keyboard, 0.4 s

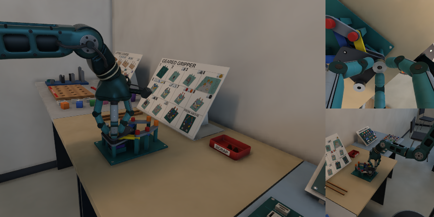R -122 231 487, -1 100 -1, -70 -1 -71, 25, tips 0 -21 152, 18 10 152, -18 10 152. Base. Camera 318, 2 31 95, 100 -7 0

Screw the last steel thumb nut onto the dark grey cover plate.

> q39 z2 index 1 1 0 middle -1 1 0
